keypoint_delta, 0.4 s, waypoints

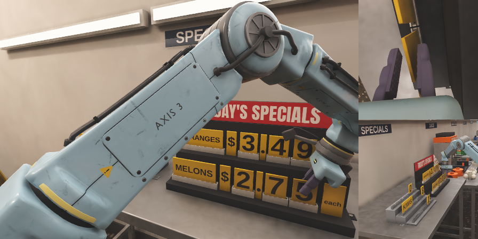R 296 268 437, -40 89 20, 45 0 89, 22. Base. Camera 357, -1 22 98, 100 3 0

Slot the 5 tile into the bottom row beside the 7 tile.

R500464500 B500500500
